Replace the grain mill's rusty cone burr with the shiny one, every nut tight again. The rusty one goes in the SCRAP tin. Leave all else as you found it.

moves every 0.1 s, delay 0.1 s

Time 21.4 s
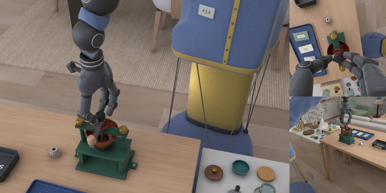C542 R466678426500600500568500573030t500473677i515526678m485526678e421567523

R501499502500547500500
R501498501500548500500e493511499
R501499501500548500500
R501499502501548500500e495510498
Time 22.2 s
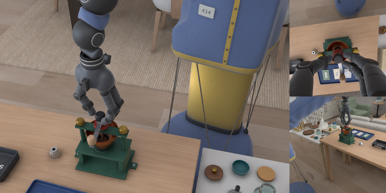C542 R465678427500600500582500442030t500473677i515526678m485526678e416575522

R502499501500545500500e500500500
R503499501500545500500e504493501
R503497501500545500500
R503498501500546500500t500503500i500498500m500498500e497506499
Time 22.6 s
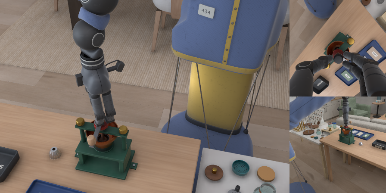C542 R466678427500600500535500406030t500473677i515526678m485526678e416574522

R501500501500541500500t500505500i500495500m500495500e501500499
R501499501500532500500t500505500
R502498501500519500500t500505500i500495500m500495500
Rt500502500i500499500m500499500
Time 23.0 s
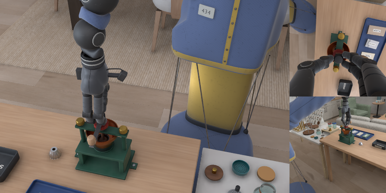C542 R466678427500600500481500402022t500477677i515522678m485522678e416574522

R501498500500492500500t500505498i500496499m500496499
R501498501500479500500t500510496i500493497m500493497e503496500
R501498501500467500500t500511495i500492497m500492497
R501498500500458500500t500512496i500491497m500491497e504493501
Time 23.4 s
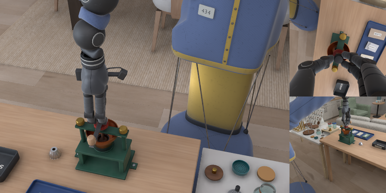C542 R466678427500600500499500400019t500479676i515521678m485521678e417574523

R500498500500453500500
R500498500499452500500e505492500
R501498499499452500500
R501498499500452501500
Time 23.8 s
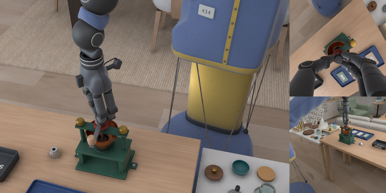C542 R465678427500600500564500423019t500479676i515520678m485520678e419570523

R501498499500452500500e506492499
R501498499500452500500
R501498499499452500500e506491501
R502498499499452500500
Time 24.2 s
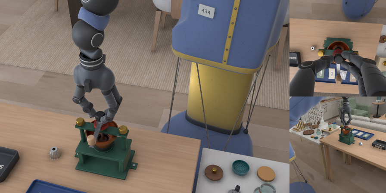C542 R465678426500600500600500493019t500479677i515520678m485520678e422565524

R502498499500452500500
R502498499500453500500e508491499
R503498499500452500500
R503498499499452500500e508490500
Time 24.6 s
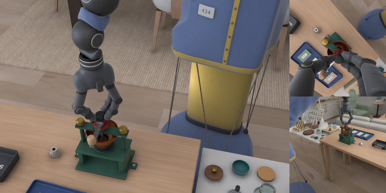C542 R465678426500600500585500553018t500479677i515520678m485520678e425561524

R503498499499451500500
R503498500500450500500e509489500
R503498500500450500500
R504498500500450500500e510489500
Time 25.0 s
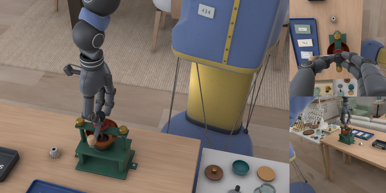C542 R466678425500600500517500599018t500479677i515520678m485520678e430555524

R504498501500450500500e511489500
R504498501500450500500e511489501
R503498501500450500500e511489501
R503498502500450499500
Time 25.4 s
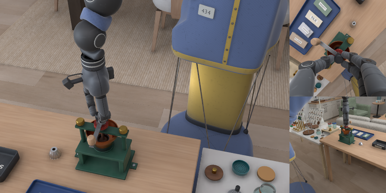C542 R466678425500600500454500589018t500479677i515520678m485520678e434551524

R503498502500449499500e511488501
R503498502500449500500
R502498503499450500500
R502498503500450500500e512489501
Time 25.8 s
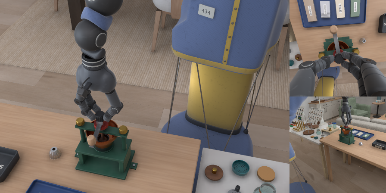C542 R467678426500600500405500532018t500480676i515521678m485521678e440545525

R501498503500451500500
R501498502500458500500e503498499
R501498502500467500500e489510500
R501498502500480500500
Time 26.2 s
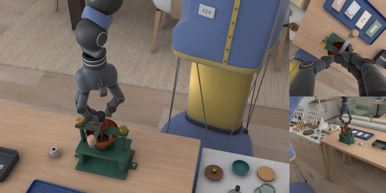C542 R467678426500600500408500461018t500480676i515520678m485521678e443542526

hold
R501498501
hold
Rt500509497i500493498
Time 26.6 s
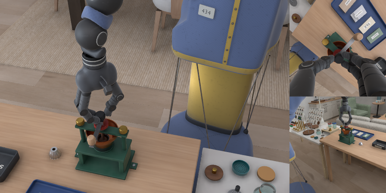C542 R467678426500600500411500455018t500480677i515520678m485521678e442542526

Rt500504499i500497499m500497499e492507498
Rt500499500i500501500m500501500e488511498
Rt500498500i500502500m500502500
R501499501500502500500t500497500i500503500m500503500e489511498
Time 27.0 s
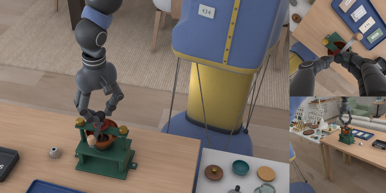C542 R467678427500600500411500455021t500478677i515522678m485522678e440544526

R502499501500511500500t500497500i500504500m500504500e482518497
R501499500500522500500
R501499499500534500500m500501500
R502499499500544500500t500498500i500500499
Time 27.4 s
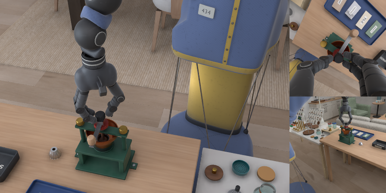C542 R466678426500600500401500485028t500475677i515526678m485526678e433550525

R502498499500549500500i500499500
R501498499500550500500
R501499500501550500500i500500501e491513495
R501499500501550500500
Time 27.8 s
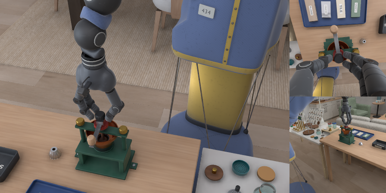C542 R467678426500600500412500548029t500473677i515525678m485525678e429555525

R501499499500550501500
R500499499500550501500e491513497
R500498500500549500500
R501498500500549500500
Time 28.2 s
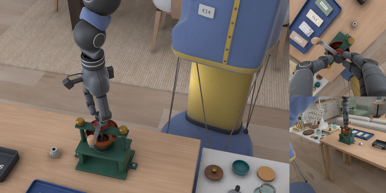C542 R466678426500600500478500597029t500473677i515525678m485525678e424562524

R501499500500548500500e493512497
R500499501500547500500
R500498501500548500500
R501499501501548500500e494511496
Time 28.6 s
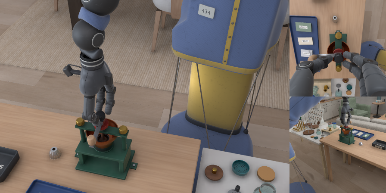C542 R466677426500600499539500592029t500473677i515525678m485525678e422565523

R501500501501548500500
R501498501500547501500
R500498502500547501500e494511499
R501499502500547500500
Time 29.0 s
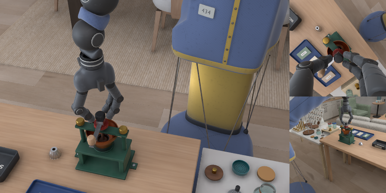C542 R465677426500600500590500543029t500473677i515525678m485525678e419570523

R501499502500548500500e494510498
R501499501501549500500
R502498502501548500500e495510498
R502499502500548500500
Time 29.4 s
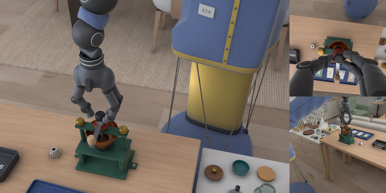C542 R465678426500600500593500464029t500473677i515525678m485525678e416574522

R502498502500547500500e495509499
R502499501500545500500e500500500
R503499501500544500500e504493501
R503498501500545500500
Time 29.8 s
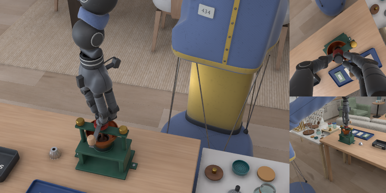C542 R466678427500600500549500413029t500473677i515525678m485525678e417574522

R502498501500547500500e497506499
R501500501500544500500t500506500i500494500m500495500e499503499
R502499501500536500500e501499499
R503498501500525500500t500506500i500494500m500495500
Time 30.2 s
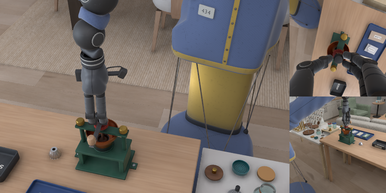C542 R466678427500600500488500401023t500477677i515522679m485522678e416574522

R502498501500512500500t500502499i500498499m500499500
R501498501500498500500t500506497i500496498m500495498
R501498500500484500500t500510496i500493497m500492497
R501498500500471500500t500511496i500492497m500491497e502496500
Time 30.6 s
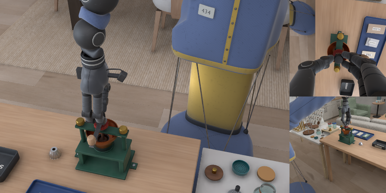C542 R466678427500600500488500401020t500479676i515521678m485521678e416575522

R500498500500461500500i500492497
R500498500499454500500t500512496i500491497m500491497e504493502
R500498500499452500500
R500497500500452501500
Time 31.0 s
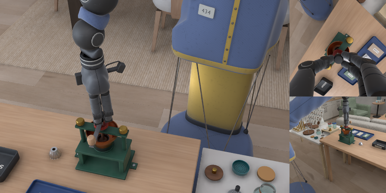C542 R466678427500600500550500413019t500479676i515520678m485521678e418571523

R501498499500452501500e506491499
R501498499500453500500
R501497499500452500500e505492501
R501498499499452500500
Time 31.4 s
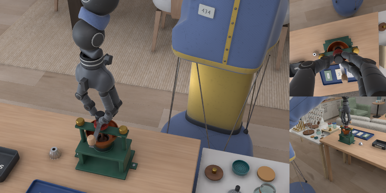C542 R465678427500600500591500459019t500479677i515520678m485520678e420568523

R502498499499452500500e506491501
R502498499500452500500
R502497499500452500500e508490499
R502498499500452500500
